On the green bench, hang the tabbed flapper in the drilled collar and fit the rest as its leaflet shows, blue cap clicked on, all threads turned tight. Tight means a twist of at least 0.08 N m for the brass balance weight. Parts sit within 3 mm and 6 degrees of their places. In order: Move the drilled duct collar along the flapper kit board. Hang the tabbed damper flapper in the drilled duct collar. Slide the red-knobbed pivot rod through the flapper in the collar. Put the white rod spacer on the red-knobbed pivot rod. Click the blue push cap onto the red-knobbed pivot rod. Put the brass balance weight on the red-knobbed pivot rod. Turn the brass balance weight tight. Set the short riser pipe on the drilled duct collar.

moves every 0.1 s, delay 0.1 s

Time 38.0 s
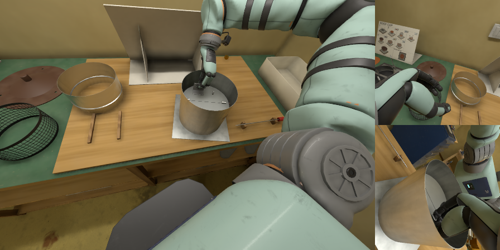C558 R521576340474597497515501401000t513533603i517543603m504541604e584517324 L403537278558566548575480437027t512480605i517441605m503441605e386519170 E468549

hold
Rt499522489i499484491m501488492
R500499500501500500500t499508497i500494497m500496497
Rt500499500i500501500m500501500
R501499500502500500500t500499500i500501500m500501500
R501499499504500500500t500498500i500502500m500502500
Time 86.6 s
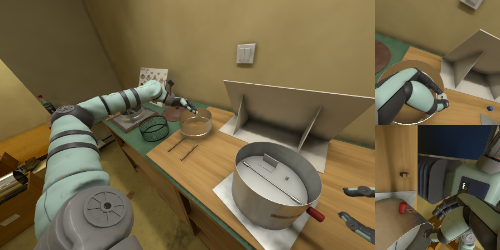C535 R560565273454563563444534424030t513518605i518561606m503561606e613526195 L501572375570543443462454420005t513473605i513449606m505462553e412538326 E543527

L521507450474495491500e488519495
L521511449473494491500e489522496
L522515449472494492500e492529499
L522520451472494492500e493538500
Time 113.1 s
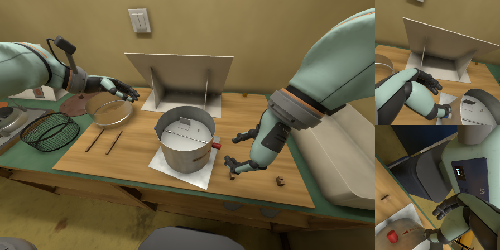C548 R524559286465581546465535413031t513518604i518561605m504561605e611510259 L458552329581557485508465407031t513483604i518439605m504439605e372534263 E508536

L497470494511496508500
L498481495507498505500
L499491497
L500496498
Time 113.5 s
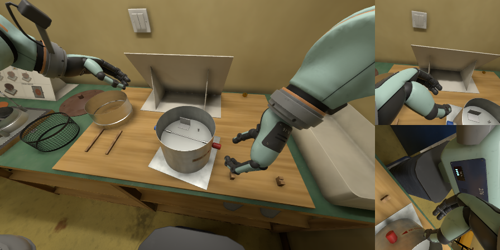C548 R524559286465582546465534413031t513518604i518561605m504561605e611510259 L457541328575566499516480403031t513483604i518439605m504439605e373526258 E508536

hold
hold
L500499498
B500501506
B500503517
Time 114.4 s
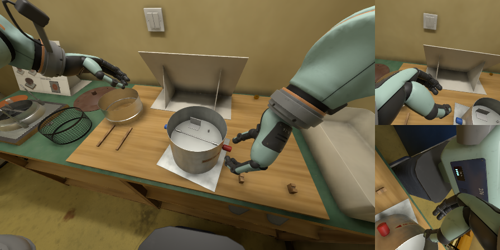C548 R524559286465581546465534413031t513518604i518561605m504561605e609510262 L457541328575566499516480403031t513483604i518439605m504439605e371526255 E508536

B500512567
B500513572
B500514576
B500515576
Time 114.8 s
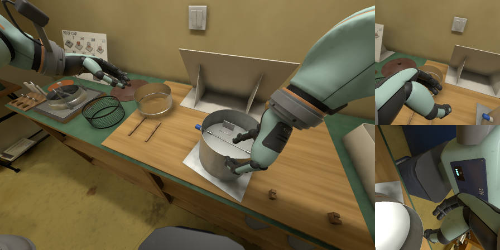C548 R524559286465582546465534413031t513518604i518561605m504561605e609509262 L457541328575566499516480403031t513483604i518439605m504439605e371526254 E508536

B500514575
B500513572
B501512567
B501511559
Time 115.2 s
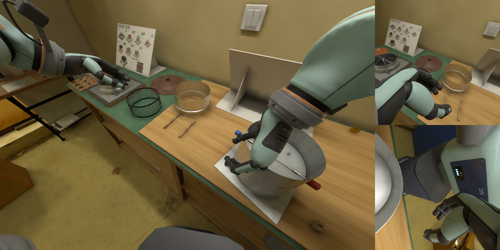C548 R524559286465582546465534413031t513518604i518561605m504561605e612509258 L457541328575566498516480403031t513483604i518439605m504439605e373526257 E508536

B500510550
B500508541
B500505529
B500503516
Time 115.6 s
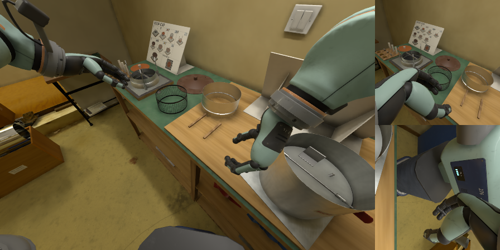C548 R524559286465582546465534413031t513518604i518561605m504561605e612510259 L457541328575566498516480403031t513483604i518439605m504439605e373526257 E508536

hold
hold
hold
hold
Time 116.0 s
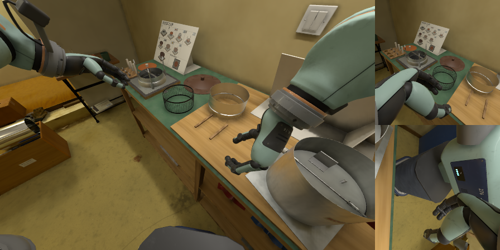C548 R524559286465582546465534413031t513518604i518561605m504561605e612510259 L457541328575566498516480403031t513483604i518439605m504439605e373526258 E508536

hold
E499500
E488499
E463496
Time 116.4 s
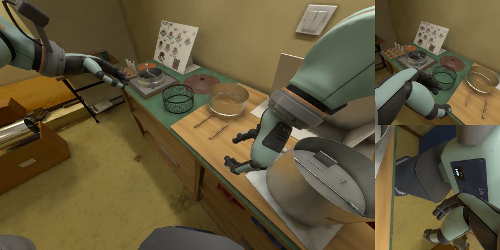C548 R524559286465582546465534413031t513518604i518561605m504561605e611510259 L457541328575566499516480403031t513483604i518439605m504439605e373526257 E508536

E430492
E398489
E374486
E361484
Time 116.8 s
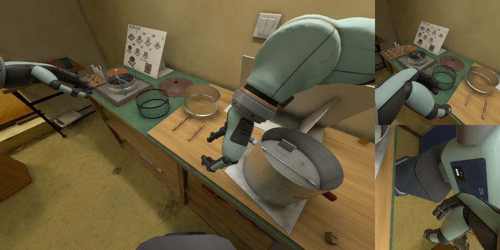C546 R506560290453582533493534406031t513518604i518561605m504561605e597510291 L429542309572566521545480413031t513483604i518439605m504439605e370527217 E490535

E361484
E374486
E399489
E433493
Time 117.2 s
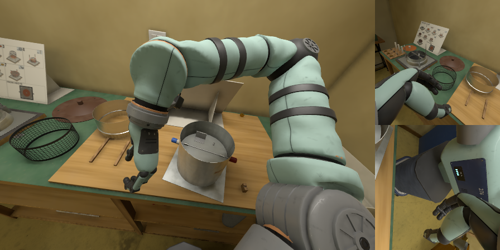C540 R475562284442582505541534415031t513518604i518561605m504561605e554512330 L399544263552566554582480446031t513483604i518439605m504439605e394529154 E460531

hold
hold
hold
hold
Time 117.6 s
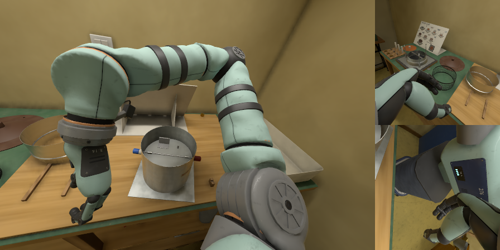C536 R463563277443582492559534427031t513518604i518561605m504561605e529513340 L394545238538566565592480467031t513483604i518439605m504439605e414530131 E447530

hold
hold
R502499501i500501500m500501500
R505498506501500501500t500495500i500505500m500505500
R510496513502499502500
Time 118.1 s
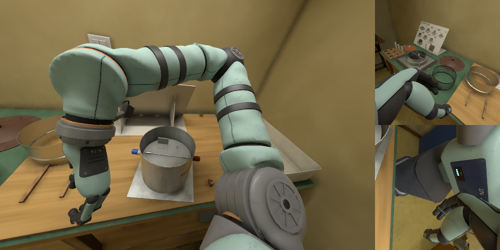C536 R464563278442581492559535427033t513517604i518562605m504562605e531514340 L394545238538566565592480467031t513483604i518439605m504439605e414530131 E447530

R519493525503498503500
R527492536505497503500
R532492544507497504500
R534493549507496504500
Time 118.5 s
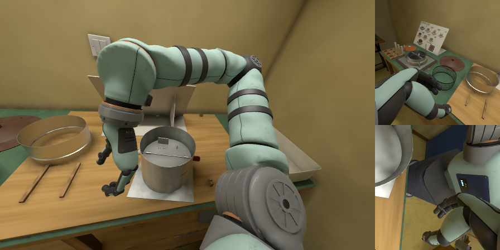C536 R472561290439579494560542431040t513513604i518566605m504566605e543516341 L394545238538566565592480467031t513483604i518439605m504439605e414530131 E447530

R535494550507495502500
R535496550508494501500
R535497550509494501500
R535498550509494500500
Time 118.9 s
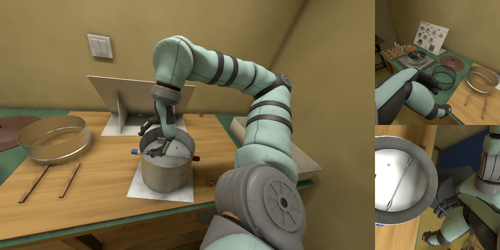C536 R487559311435576497563551441040t513513604i518566605m504566605e566523338 L394545238538566565592480467031t513483604i518439605m504439605e414530131 E447530

R535500550509493499500
R535502551509491498500
R534504551509491497500
R533505551509490497500e513507492
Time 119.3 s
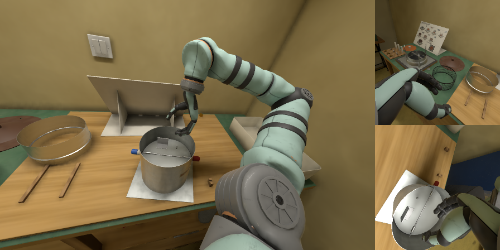C536 R504560336436577498570557458040t513513604i518566605m504566605e582528330 L393545238538566565592480467031t513483604i518439605m504439605e414530131 E447530

R533507551509489496500e509506495
R532509551509489495500
R531510552510488494500
R530511552510487493500
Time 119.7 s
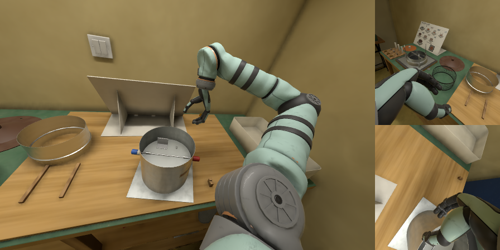C536 R516564356440580497578557475040t513513604i518566605m504566605e585530328 L393545238538566565592480467031t513483604i518439605m504439605e413530131 E447530

R528513552510486493500
R527515551510484492500
R525516552509483491500
R523517552509483491500
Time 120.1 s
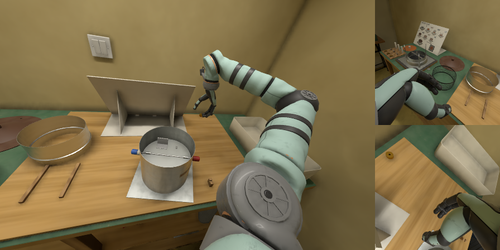C536 R529570379450586494586550501040t513513604i518566605m504566605e584529329 L393545238538566565592480467031t513483604i518439605m504439605e413530131 E447530

R521519553510481490500
R520521553510480490500
R517523553509479489500
R514524553509477488500
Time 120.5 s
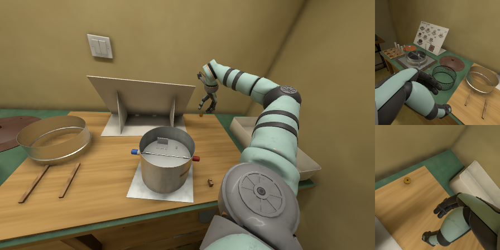C536 R539581405467594491587534536040t513513604i518566605m504566605e574530337 L393545238538566565592480467031t513483604i518439605m504439605e413530131 E447530

R510525552508476488500
R508525551508475488500e465513519
R505525548508476489500
R502521542507478490500
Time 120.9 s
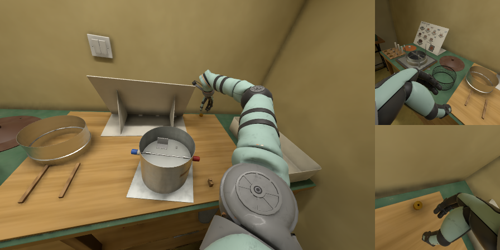C536 R543592424484598491575518564040t513513604i518566605m504566605e563534343 L394545238538566565592480467031t513483604i518439605m504439605e414530131 E447530

R501516530505484492500
R501509518504490495500
R500503508503495498500
R500500501502498499500
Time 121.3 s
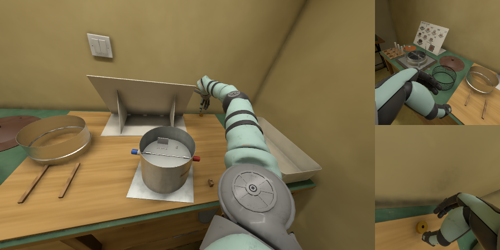C536 R544598436495600494561508579040t513513604i518566605m504566605e551543348 L394545238538566565592480467031t513483604i518439605m504439605e414530130 E447530

hold
R500498499
hold
hold
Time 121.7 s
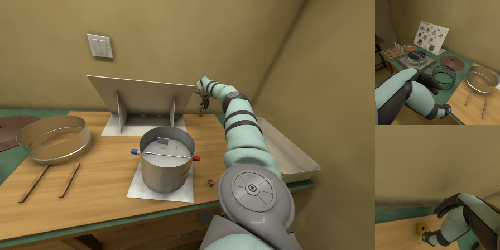C536 R544598436496600494560507580040t513513604i518566605m504566605e551543348 L394545238538566565592480467031t513483604i518439605m504439605e414530131 E447530

R500500499
R500503498
R500509497
R500513497t500504500i500497500m500497500
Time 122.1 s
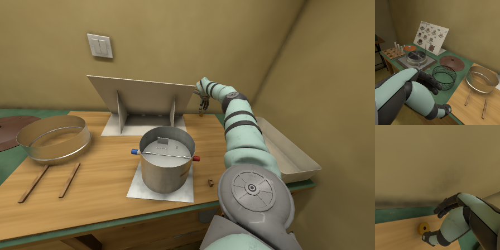C536 R544601436496600495560507580040t513513604i518566605m504566605e551544348 L394545238538566565592480467031t513483604i518439605m504439605e414530131 E447530

R500514498t500505500i500498500m500499500
R500514498t500509499i500495500m500498500
R500511498t500504500m500496500
R499506498t500504500i500495500m500495500
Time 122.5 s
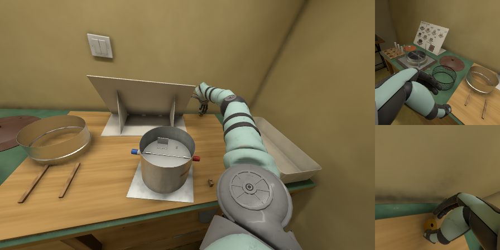C536 R544607436496600495560507580032t513519604i518562605m504564605e551546348 L394545238538566565592480467031t513483604i518439605m504439605e414530130 E447530

R500502498t500498500i500495500m500495500
R500500498i500495500m500495500
Rt500497500i500495500m500495500
Ri500495500m500495500
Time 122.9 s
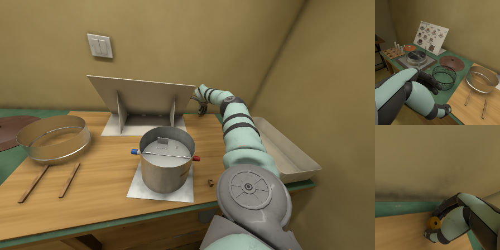C536 R544609436496600495560507580026t513518604i518556605m504558605e550547348 L394545238538566565592480467031t513483604i518439605m504439605e414530130 E447530

Ri500495500m500495500
Ri500495500m500495500
Ri500495500m500495500
R501495498i500494500m500499500
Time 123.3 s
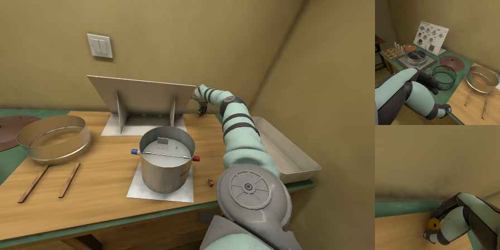C536 R544609436496600495560507580023t513516604i518551606m504552606e550547348 L394545238538566565592480467031t513483604i518439605m504439605e414530130 E447530

R501489498t500507499i500498499m500499499
R500483499t501513498i500496498m500498499
R500477498t501513498i500495497m500497498
R501474498i500495499m500496499
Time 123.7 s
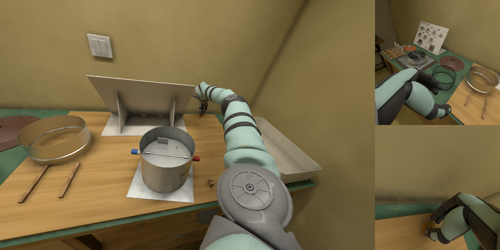C536 R544604436496600495560507580012t513524603i518546604m504550605e551545348 L394545238538566565592480467031t513483604i518439605m504439605e414530130 E447530

R501478498t500506499i500495499m500496499
R500485498t499499502i500501502m500497501
R500492499t499499502i500500502m500497501
Rt499500501i500499501m500497501
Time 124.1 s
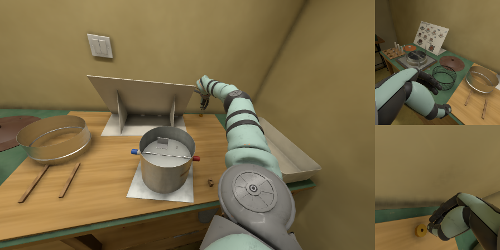C536 R544597436496600495560507580003t513529603i518543605m504546605e552542347 L394545238538566565592480467031t513483604i518439605m504439605e414530131 E447530

Rt500504500m500496500
Rt500505500i500498500
Rt500500501i500504500m500506500
Rt500493500i500513500m500512500
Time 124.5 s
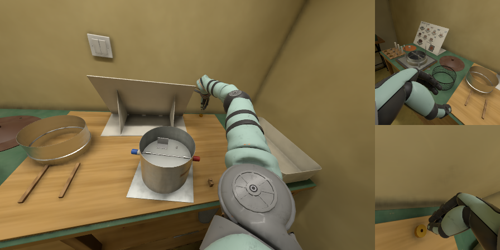C536 R544596436496600494560507580000t513531604i518542605m504542605e552541347 L394545238538566565592480467031t513483604i518439605m504439605e414530130 E447530

Rt500487500i500519501m500514500
R500499498t500484500i500519500m500516500
Rm500512500
hold
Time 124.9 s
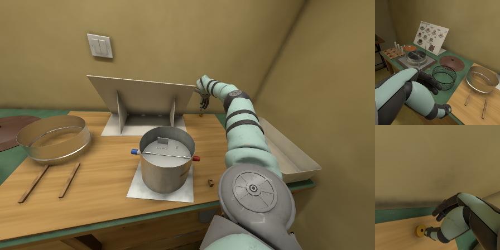C536 R544597436496600495560507580029t513518605i518561606m504559605e552541347 L394545238538566565592480467031t513483604i518439605m504439605e414530130 E447530

hold
Rt500499500
hold
R501499498
R501500498
R500501497
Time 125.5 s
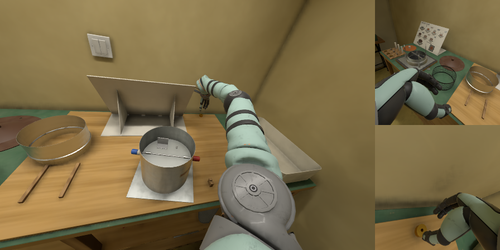C536 R544597436496600495560507580038t513514605i518564605m504564605e552541347 L394545238538566565592480467031t513483604i518439605m504439605e414530130 E447530

R500501497
R500501497
R500502497
R500502497
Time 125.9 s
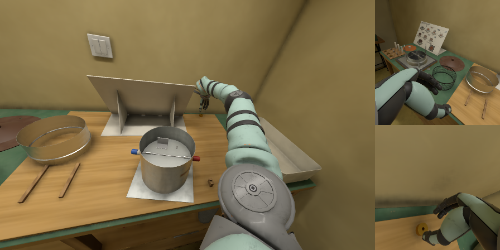C536 R543598435496600495560507580038t513514605i518564605m504565605e553541347 L394545238538566565592480467031t513483604i518439605m504439605e414530130 E447530

R500501498
R500501498
R500502497
R501504497
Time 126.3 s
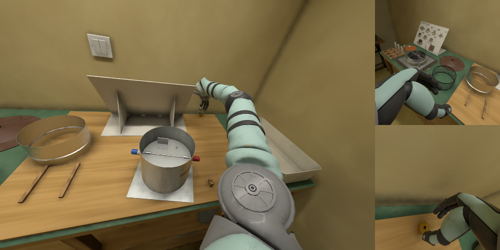C536 R543600435496600495560507580038t513514605i518564605m504565605e553542347 L394545238538566565592480467031t513483604i518439605m504439605e414530130 E447530

R501507498t500502500i500498500m500498500
R500510498t500505499m500499500
R500512498t500502500i500499500
R500511498t500504500i500498500m500499500
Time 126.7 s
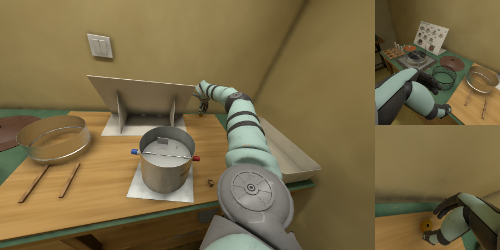C536 R544604434496600495560507580035t513515605i518563605m504563605e553543347 L394545238538566565592480467031t513483604i518439605m504439605e414530131 E447530

R500508499t500499500i500499500
R500505499i500500501
R501502498i500501500
R501500498
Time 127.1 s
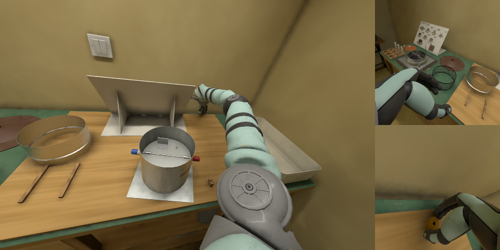C536 R543608434496600494560507580033t513517604i518562605m504563605e553545348 L394545238538566565592480467031t513483604i518439605m504439605e414530130 E447530

hold
hold
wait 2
R499497498
R499497497
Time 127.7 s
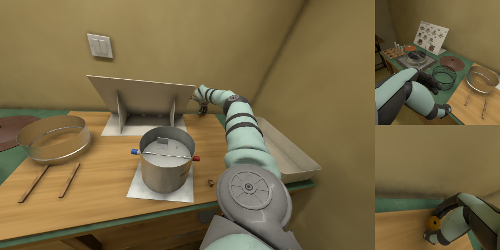C536 R543609434496600494560507580034t513516604i518563605m504562605e553545348 L394545238538566565592480467031t513483604i518439605m504439605e414530130 E447530

hold
R500498498
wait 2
R501498499
Rt500502500i500498500m500498500
R501498500t500505500i500495500m500496500
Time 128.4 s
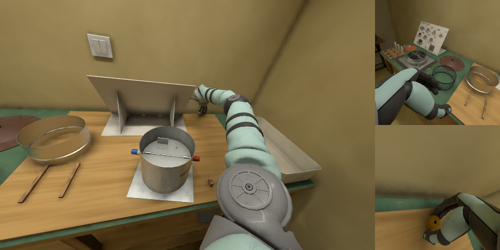C536 R543609434496600494560507580034t513516604i518562605m504562605e553545347 L394545238538566565592480467031t513483604i518439605m504439605e414530130 E447530

Rm500496500
R500499499t500504500i500495500m500496500
Rt500504500i500495500m500496500
Ri500495500m500496500
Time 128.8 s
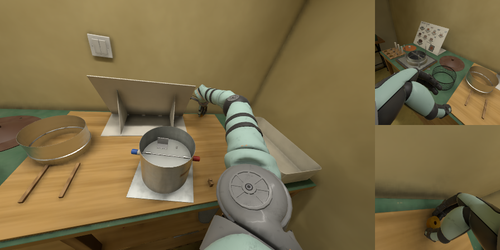C536 R543609434496600494560507580024t513521604i518557605m504558605e553545348 L394545238538566565592480467031t513483604i518439605m504439605e414530130 E447530

R501498499t500504500i500495500m500496500
Rt500499500i500501500m500498500
Rt500505499i500498499m499500500
Rt501510497i500494498m500499499
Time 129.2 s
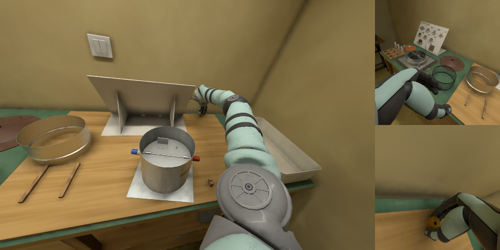C536 R543609434496600495560507580021t513521605i518555605m504555605e553546348 L394545238538566565592480467031t513483604i518439605m504439605e414530131 E447530

Rt501515496i499491497m500497498
Rt501512497
R500497498t501512497m500495499
R500495498i500492498m500495499
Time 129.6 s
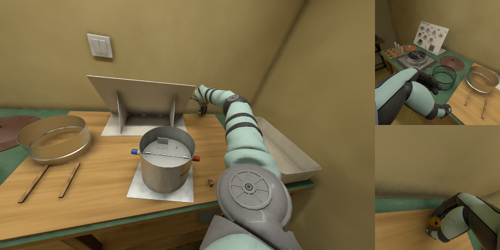C536 R543609434496600494560507580018t513524604i517553605m503555605e553546348 L394545238538566565592480467031t513483604i518439605m504439605e414530130 E447530

R500492499
R501487499
R501482498
R500477498
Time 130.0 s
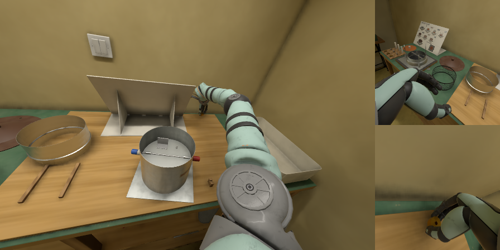C536 R544605434496600494560507580017t513524604i518553605m503555605e553544347 L394545238538566565592480467031t513483604i518439605m504439605e414530130 E447530

R500476498
R500481498
R500487499
R501492499
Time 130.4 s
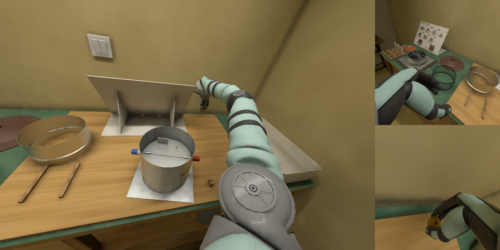C536 R543597434496600495560507580017t513524604i518553605m503555605e554541347 L394545238538566565592480467031t513483604i518439605m504439605e414530131 E447530

hold
hold
hold
R500493498
R500486498
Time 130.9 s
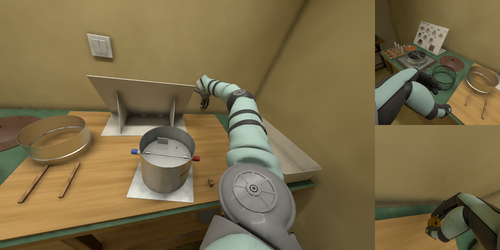C536 R543596434496600494560507580017t513524604i518553605m503555605e554540346 L394545238538566565592480467031t513483604i518439605m504439605e414530130 E447530

R501476498
R501468498
R500465498
R500467498
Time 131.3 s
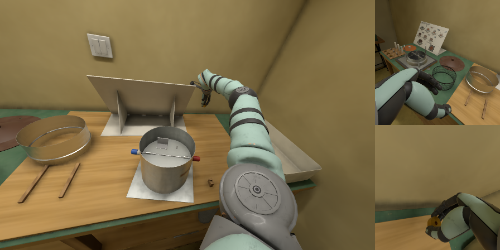C536 R543585434496600495560507580017t513524604i518553605m503555605e554536346 L394545238538566565592480467031t513483604i518439605m504439605e414530130 E447530

R500474499
R500484499
R500492499
hold
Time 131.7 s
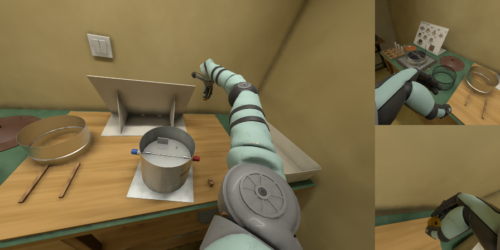C536 R543577434496600494560507580017t513524604i518553605m503555605e553534346 L394545238538566565592480467031t513483604i518439605m504439605e414530131 E447530

R501498498
hold
hold
B500500499
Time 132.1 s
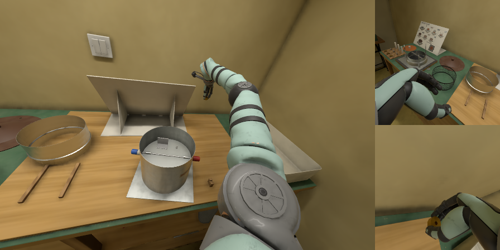C536 R544576434496600495560507580017t513524604i518553605m503555605e553534346 L394545238538566565592480467031t513483604i518439605m504439605e414530130 E447530

B502502491
B506507476
B509511459
Rt500511497m501495498 B512514446
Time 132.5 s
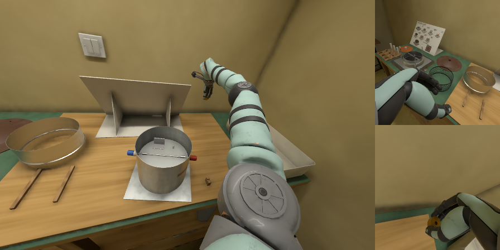C536 R543577434496600494560507580017t513524604i518553605m503555605e552534346 L393545238538566565592480467031t513483604i518439605m504439605e413530130 E447530

B515516438
B516517435
B515516437
B513514444
